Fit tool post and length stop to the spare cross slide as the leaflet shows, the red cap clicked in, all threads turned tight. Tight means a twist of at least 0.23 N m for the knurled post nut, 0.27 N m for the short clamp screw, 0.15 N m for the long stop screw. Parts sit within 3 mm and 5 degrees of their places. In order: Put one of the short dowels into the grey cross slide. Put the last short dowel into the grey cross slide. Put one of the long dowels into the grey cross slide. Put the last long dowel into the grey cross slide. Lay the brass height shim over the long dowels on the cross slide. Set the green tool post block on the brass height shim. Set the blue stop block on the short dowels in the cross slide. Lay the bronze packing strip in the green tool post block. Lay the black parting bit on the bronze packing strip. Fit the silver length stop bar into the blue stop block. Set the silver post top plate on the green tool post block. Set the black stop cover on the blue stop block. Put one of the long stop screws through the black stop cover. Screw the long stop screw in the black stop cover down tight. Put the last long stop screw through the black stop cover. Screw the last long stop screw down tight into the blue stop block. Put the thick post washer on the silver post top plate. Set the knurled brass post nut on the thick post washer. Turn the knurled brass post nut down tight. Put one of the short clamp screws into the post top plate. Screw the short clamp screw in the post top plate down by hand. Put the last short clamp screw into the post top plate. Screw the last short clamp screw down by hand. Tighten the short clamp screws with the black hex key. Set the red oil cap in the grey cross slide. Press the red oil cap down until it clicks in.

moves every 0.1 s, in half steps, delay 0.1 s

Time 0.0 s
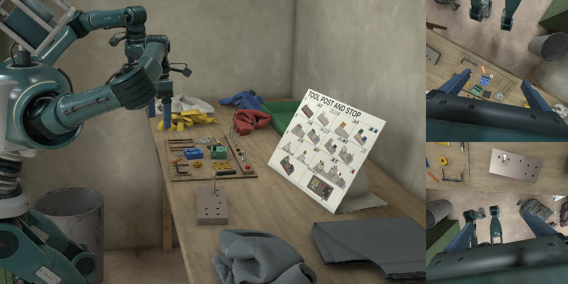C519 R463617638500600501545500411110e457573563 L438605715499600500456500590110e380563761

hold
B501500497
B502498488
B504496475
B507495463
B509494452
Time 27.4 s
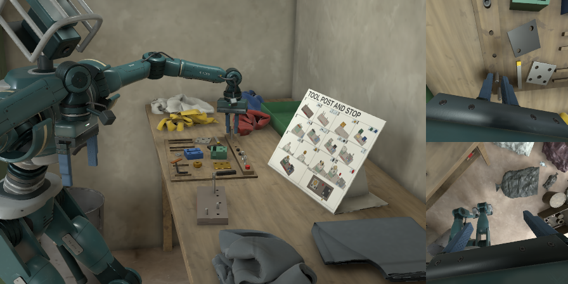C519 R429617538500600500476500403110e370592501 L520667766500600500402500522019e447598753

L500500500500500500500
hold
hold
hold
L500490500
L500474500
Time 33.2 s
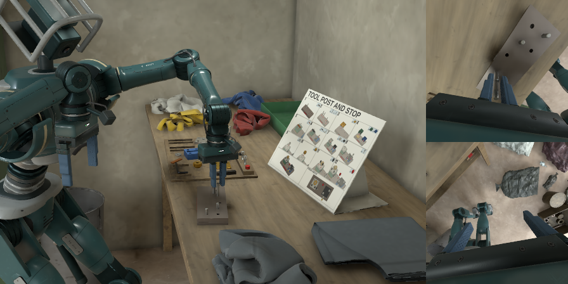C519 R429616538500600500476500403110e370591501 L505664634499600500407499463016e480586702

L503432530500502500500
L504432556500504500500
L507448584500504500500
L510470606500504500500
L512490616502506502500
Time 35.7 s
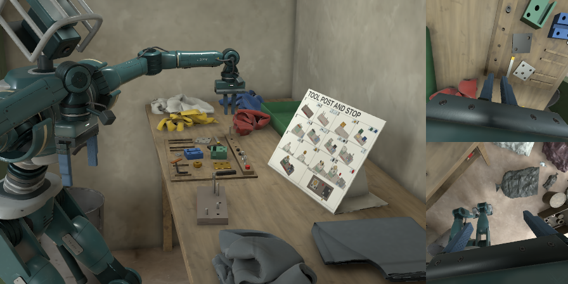C519 R429617538500600500476500403110e370592501 L518650772499600499401499485016e445595755

L505550517e515506492
L505528503
L502514500
hold
hold
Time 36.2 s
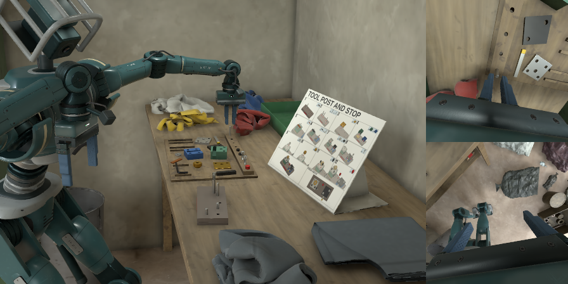C519 R429617538500600500476500403110e370591501 L519661777499600500401499487016e449597752

L500516498500500500503
L500530498
L500528500
L500516500
hold
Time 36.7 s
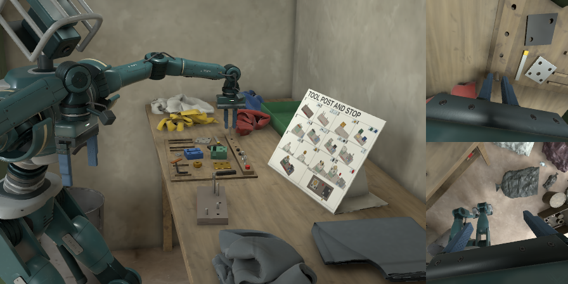C519 R429617538500600500476500403110e370591501 L519666777499600500401499487019e449599752

hold
hold
L500500500500500500481
hold
hold
hold
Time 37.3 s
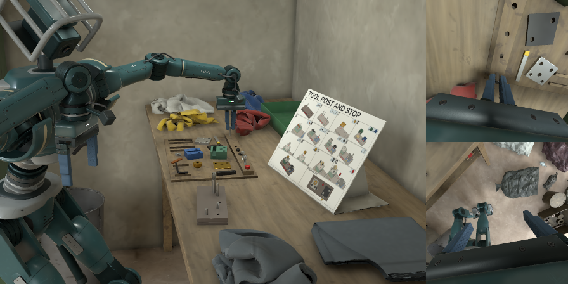C519 R429617538500600500476500403110e370591501 L519667777499600500401499487008e449599752

hold
hold
L500490500
L500474500
L498462490
L496462472500502500500
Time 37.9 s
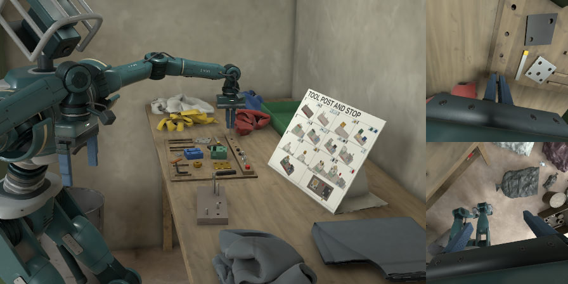C519 R429617538500600500476500403110e370591501 L519664777499600500401499487006e449598752

L494470446
L492476418500504500500
L490482396500506500500
L488488384500508500500
L486492383498508500500
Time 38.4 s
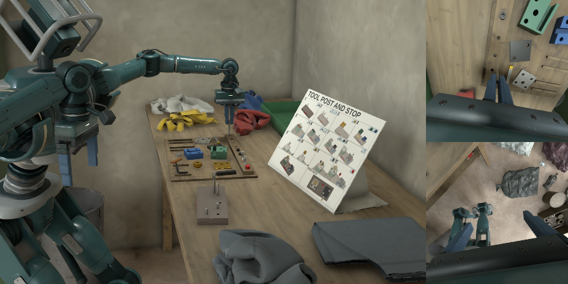C519 R429617538500600500476500403110e370591501 L517656760500600500401500490006e442597756

L488492382498508500500e502492498
L488492380498508502500e517484489
L488492382500506500500e522484487
L488492380500506500500e530484481
L488492384498508500500e535482476
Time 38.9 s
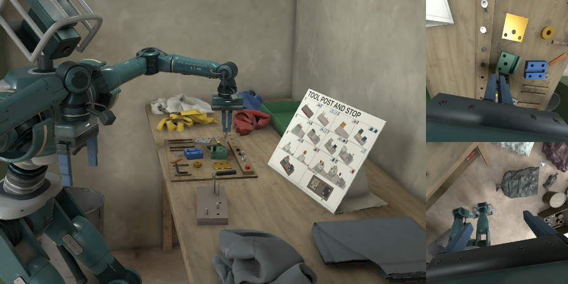C519 R429617538500600500476500403110e370592501 L514654728500600501400500497006e444595755

L488492382498508500500e538480472
L488492382498508500500e543476465
L488492382498508500500e550474456
L488492384500506500500e551474450
L488490384500506500500e550476446
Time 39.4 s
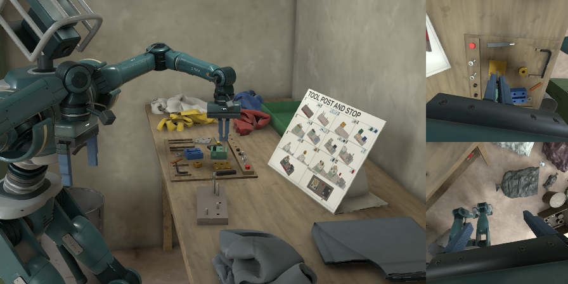C519 R429616538500600500476500403110e370591501 L510652696500600500400499504006e455589747

L488490382500508500500e551474438
L488492380498508500500e552476429
L488494382498506500500e547480426
L487496389498506500500e545484420
L487504391500508498500
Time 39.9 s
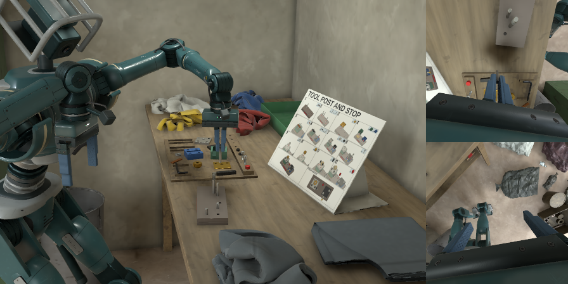C519 R429617538500600500476500403110e370591501 L507650665499600500401499510006e469582728

L490518408500506498500
L495534438500504500500
L499546468498502500500
L500554488
L500542498
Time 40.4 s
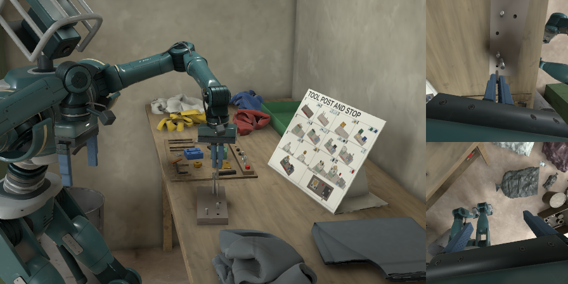C519 R429617538500600500476500403110e370591501 L504656644499600500401499515006e477583712

L500520502
L500504502
hold
hold
L500502500
L500506500
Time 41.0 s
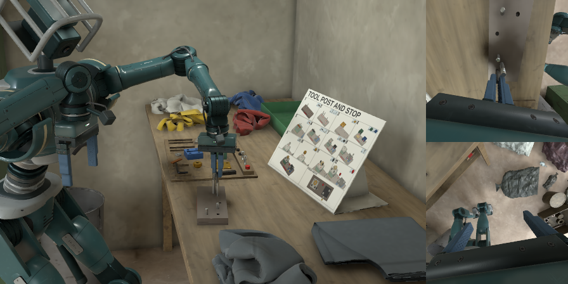C519 R429617538500600500476500403110e370591501 L504662644500600500401500515006e478586712

L500510500
L500512500
L500512500
L500512500
L500512500
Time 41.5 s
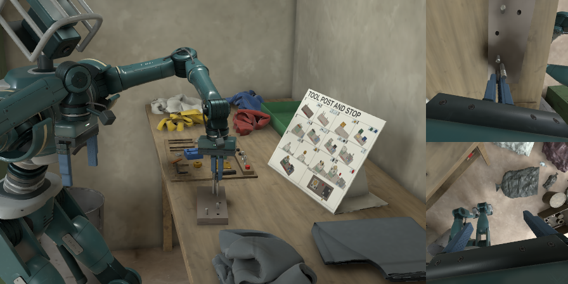C519 R429617538500600500476500403110e370592501 L504665644500600500401500515006e478587711

L500512500
hold
hold
hold
L500500502500500500540
L500500502500500500540
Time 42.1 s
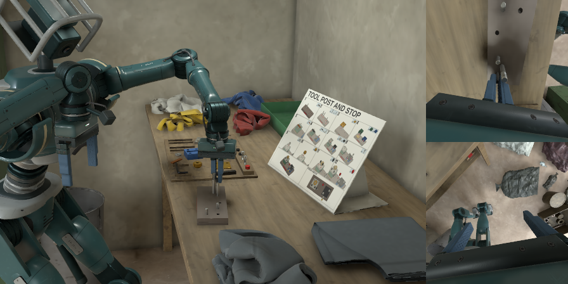C519 R429617538500600500476500403110e370591501 L504667644500600500401500515006e479588711

L500500500500500500540
L500500500500500500540
L500500500500500500540
L500500500500500500535
hold
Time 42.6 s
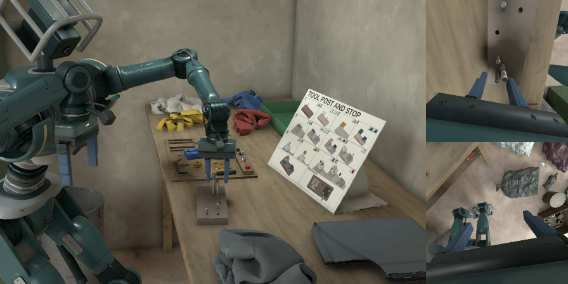C519 R429617538500600500476500403110e370591501 L504667644500600500401500515047e479588711

hold
hold
hold
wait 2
L501494506
L501484520500498500500
